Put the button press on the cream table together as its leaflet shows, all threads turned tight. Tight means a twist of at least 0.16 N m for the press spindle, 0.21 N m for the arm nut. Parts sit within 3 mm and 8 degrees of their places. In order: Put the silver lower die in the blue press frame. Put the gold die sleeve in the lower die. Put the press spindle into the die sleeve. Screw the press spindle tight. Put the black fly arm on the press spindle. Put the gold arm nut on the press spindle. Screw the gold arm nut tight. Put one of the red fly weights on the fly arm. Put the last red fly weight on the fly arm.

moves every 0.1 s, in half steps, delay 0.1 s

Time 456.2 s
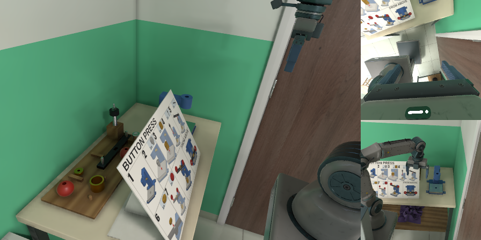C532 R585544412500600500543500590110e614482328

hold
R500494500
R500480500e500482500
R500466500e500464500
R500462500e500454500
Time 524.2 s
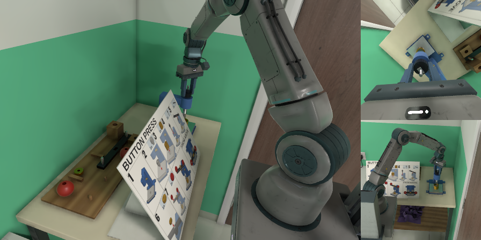C532 R517602468500600499422499438042e538499395

hold
R502500499500492500500
R502500499500452500500
R500500500500408500500
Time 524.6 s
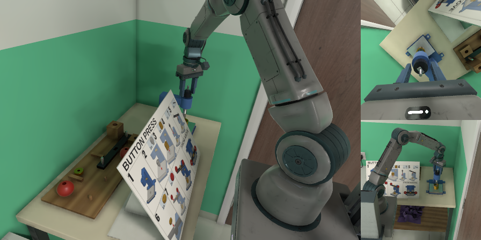C532 R517602468500600500423500436051e538499395

R500500500499382498500
R501500502499378498500
R500502500498378501500
R500502500498378501500e539496517
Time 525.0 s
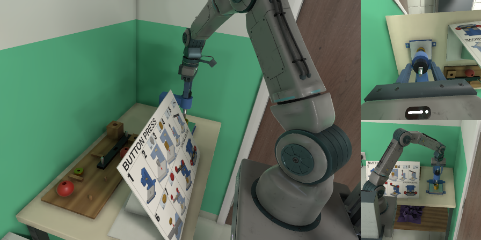C532 R517602468500600500486500401051e543498397

R502500499500378500500
R501500502500378500500
R500500500499378498500
R500500500499378498500
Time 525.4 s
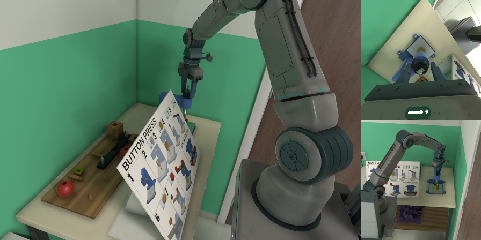C532 R517602468500600500567501426051e550497400

R500500500497376499500e536504519
R500500500497378499500
R501500502497378499500
R500500500500378500500
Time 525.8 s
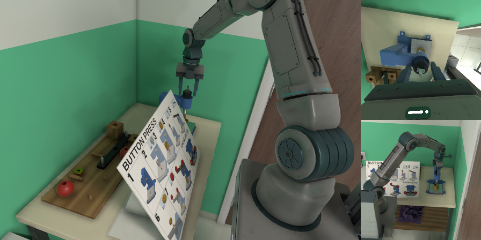C532 R517602468500600500600500504051e557498404

R502500499500378500500
R502500499499378498500e537510518
R500500500497378499500
R498500501497378499500
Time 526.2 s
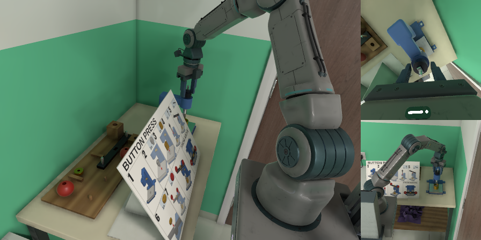C532 R517602468500600500561500579051e564499407

R500500500499378498500
R499500498500378500500
R499502498498378501500e537518521
R500500500497378499500
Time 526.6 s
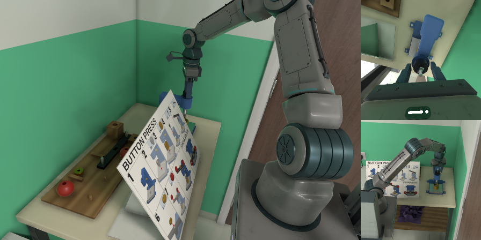C532 R517602468500600500479500598051e570502410

R501500502499378498500
R500500500500386500500
R500502500500426500500
R500500500500470500500
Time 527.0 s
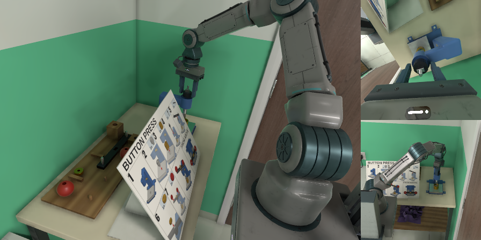C532 R517602468500600500417500556051e577506415

hold
hold
R500500500500500500460
R500500500500500500460
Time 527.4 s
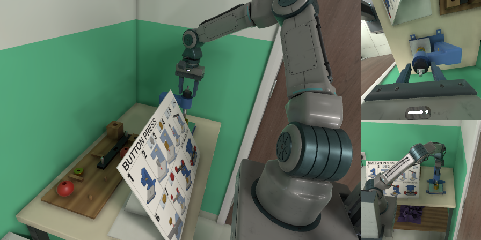C532 R517602468500600500407500536051e577506415

R500500500500500500462
hold
R500500500500508500500
R500500500500544500500e494496497
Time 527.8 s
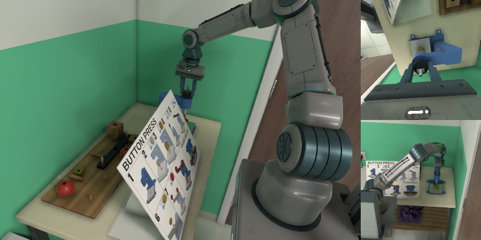C532 R517602468500600500407500536038e577506415

R500500500500586500500
R500500500501608502500
R500500500503612501500
R500500500503612501500
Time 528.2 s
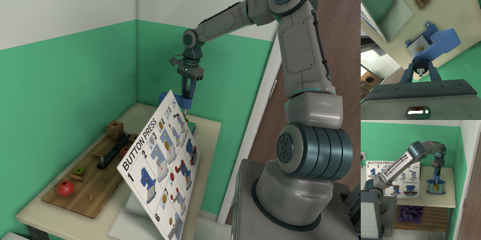C532 R517602468500600500436500576038e574504413

R500500500503612501500
R500500500503612501500e474488485
R501500502503610501500
R501500502504610500500
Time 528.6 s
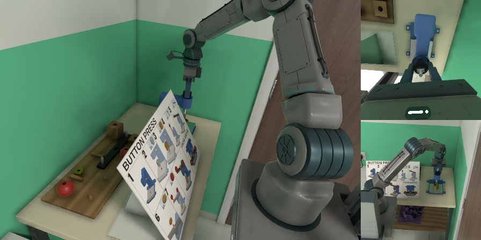C532 R517602468500600499520501598038e568501410

R501500502504612498500
R501498502504612498500
R501498502504612498500
R501498502504612498500e472492486
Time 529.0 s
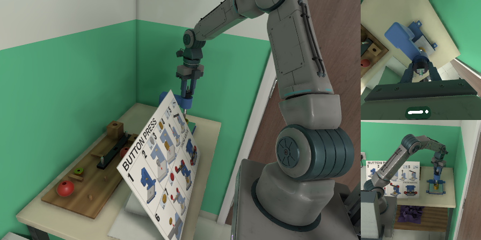C532 R517602468499600499584501555038e562499406

R501498502504612498500
R501498502502612499500
R501498502502612499500
R501498502502612499500
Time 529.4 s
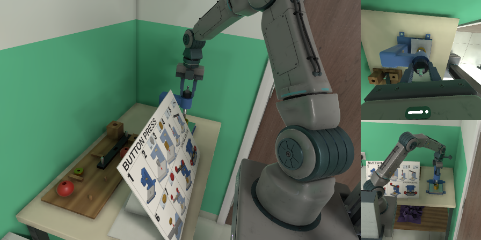C532 R517603468499600499599501488038e556498403

R501498502502612499500
R501498502502612499500
R503498501502610499500e472500486
R503498501502610499500
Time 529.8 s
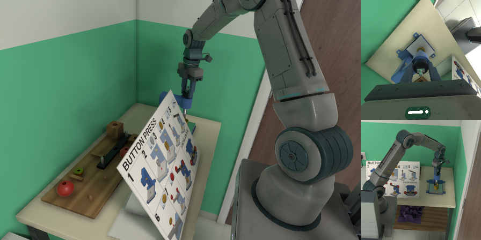C532 R517603468499600499561500421038e549498400

R503498501501608497500
R503498501501592497500
R503498501501572497500
R503498501502562499500
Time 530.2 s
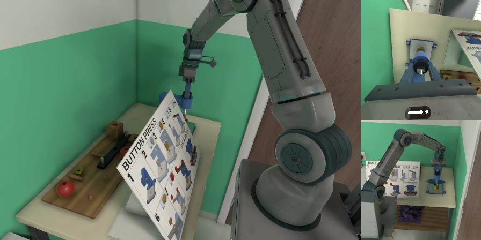C532 R517603468500600499486499401038e544498398

R502498499502560499500e489500492
R502498499502560499500
R500498500500556500500
R498498501502538499500
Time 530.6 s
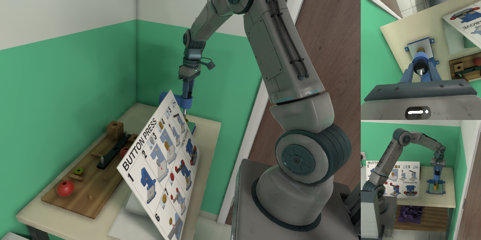C532 R517603468500600500448500415038e541499396

R501498502500518500500
hold
hold
R501498502502500499514
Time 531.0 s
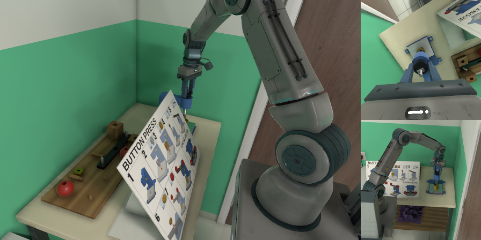C532 R517603468500600500438500421038e539499396

hold
R499500498500500500500
hold
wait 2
R500482500
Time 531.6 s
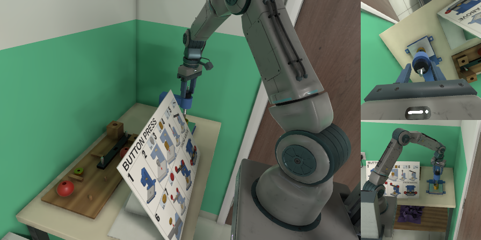C532 R517603468500600500438500422052e539499395

R500458500
R499432498500490500500
R491424496500476500500
R463438491500452500500
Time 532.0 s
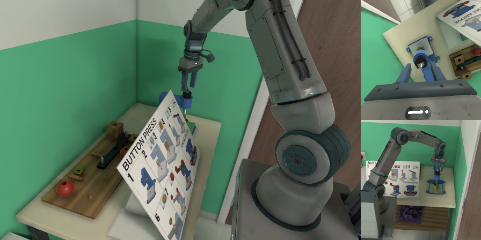C532 R517593468500600500442500419052e541496393

R433464482500432500500
R409486475499428498500
R400500468499432498500
R399512457500438500500
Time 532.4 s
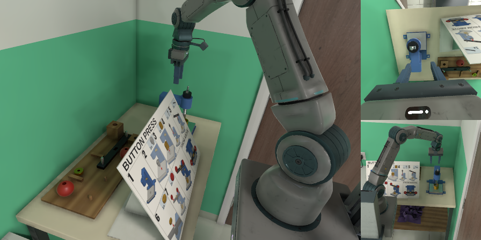C532 R502586464500600500483500401052e540495390

R404520450500442500500e477510495
R411526441498446501500
R416530438498448501500
R423538435500450500500
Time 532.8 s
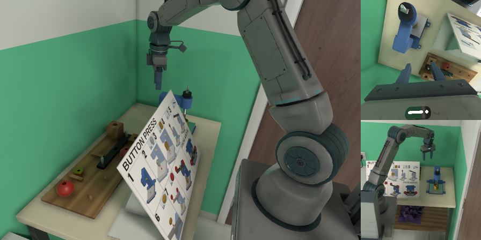C532 R483591453500600500524500403052e534497389

R427546433500450500500
R433558436500450500500
R441568441500448500500
R447576445500448500500
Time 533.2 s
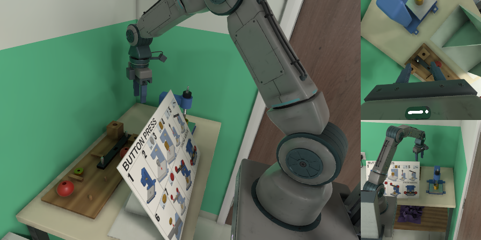C532 R469601439500600500557500418052e528500387

R448580446498448501500
R453586451498448501500
R456588453500448500500
R462584459500452500500
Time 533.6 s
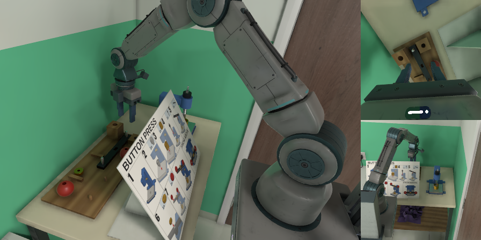C532 R460616430500600500581500441052e520507388

R467576465500458500500e471544514
R477558474500468500500
R484538484500480500500
R493518490501490502500
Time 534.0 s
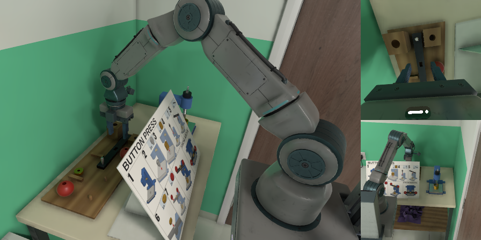C532 R453631422501600500595499468052e513516390

hold
hold
hold
hold
R501514502500500500493
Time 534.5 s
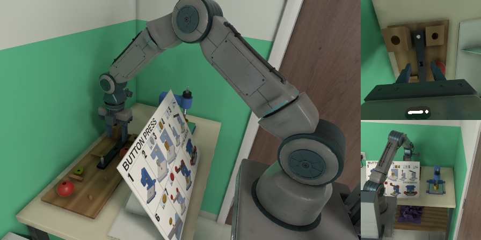C532 R452634421500600500596500472052e512518390

R502532504
R502550504
R502554504
R501546502
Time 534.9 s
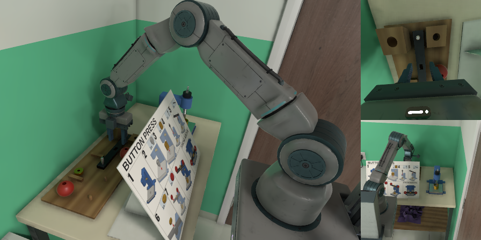C532 R452639421500600500596500472045e511521391

R500532500
R500516500
hold
hold
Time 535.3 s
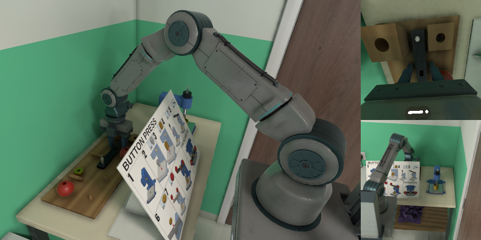C532 R453646422500600500596500472045e508526392

R502500499
R502500499500500500460
R500500500500500500460
R500500500500500500470
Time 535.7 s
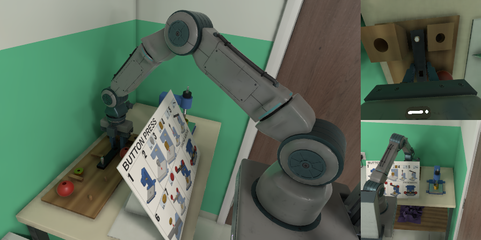C532 R453647422500600500596500472028e509526392

hold
R500496500
R500480500
R500454500
R504420503
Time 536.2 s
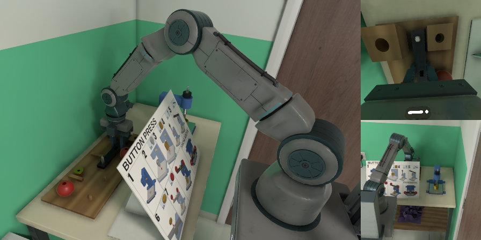C532 R453645422500600501596500472028e509525392

R510394506
R519386515e549434494
R531388520
R544398531
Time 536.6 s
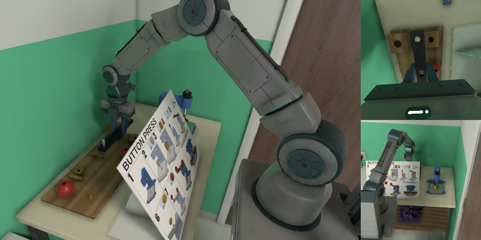C532 R455625423500600501596500472028e516513390

R555406538
R569420547
R574432553
R577438558
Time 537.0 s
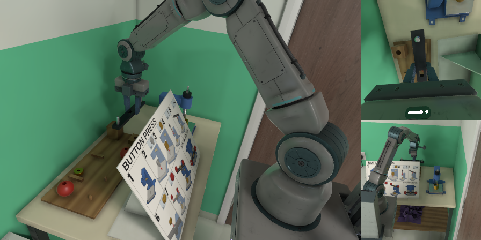C532 R467607432500600501596500472028e527502389

R573438563
R567436568
R558434573
R548432579
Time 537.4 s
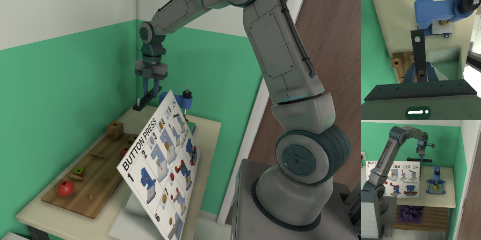C532 R480596444500600501596500472028e538496391

R538432582e524510532
R535436586499502498500
R541446587
R557472580500500500500
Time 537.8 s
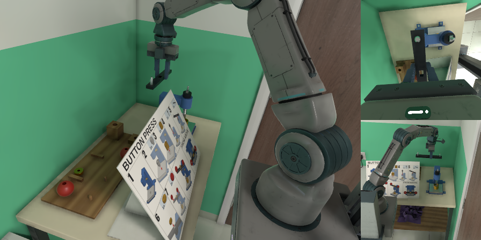C532 R490582463500600500596500472028e543498396

R575498571
R583524553
R576536536
R557534517
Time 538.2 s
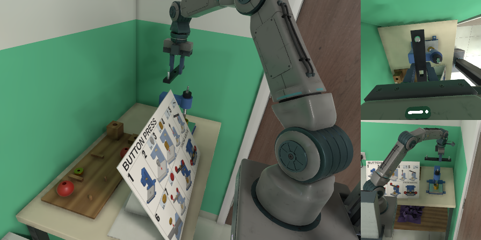C532 R504583477500600500596500472028e548501403

R538520507
R519508501
hold
hold
